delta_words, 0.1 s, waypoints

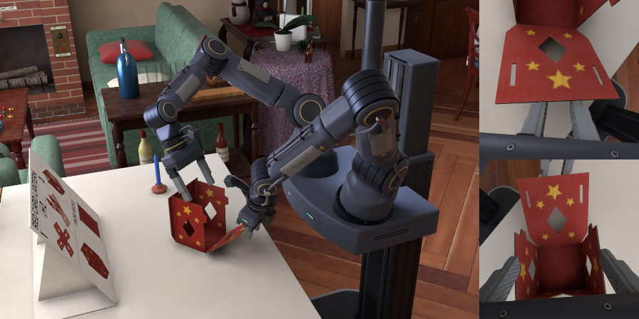R -132 727 1275, 42 87 -27, -53 -1 -85, 95. L 8 806 1187, -16 91 38, 59 -22 78, 26. Base. Camera 893, -1 45 89, 100 3 0

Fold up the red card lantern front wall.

R right 2 down 5 near 1 tipright 1 close 1 L left 30 up 25 away 19 tipaway 1 tipleft 1 open 1 B500500500
